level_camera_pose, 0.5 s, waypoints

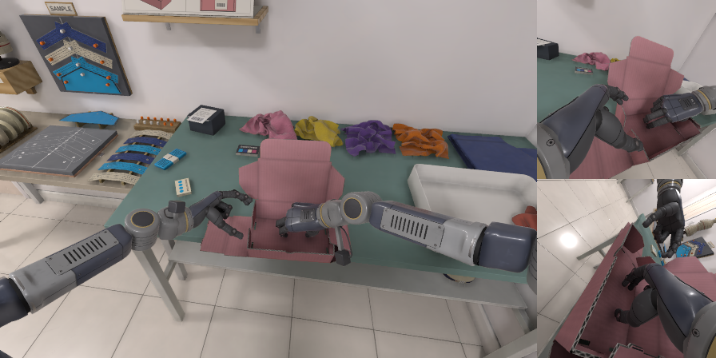R 79 603 448, 0 93 37, -99 -6 13, 47, tips 15 16 124, 24 77 125, 6 77 125, -10 40 66, -22 39 60. L -67 528 443, 85 53 -3, -15 17 -97, 86, tips 15 4 125, 24 -97 125, 6 -97 125, -10 -40 66, -22 -39 59. Base. Head 8 42. Camera 1422, 0 67 74, 100 0 0
R520651362500593537401494513047t500500500i500500500m500500500r500500500l500500500 L483632361585553497485517403086t500500500i500500500m500500500r500500500l500500500 B500500500 E500500

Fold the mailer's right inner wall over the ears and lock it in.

R520654362501593536401496513045t505504500i501506501r500501500 L491635363599512492491510401085i500501500l500501500
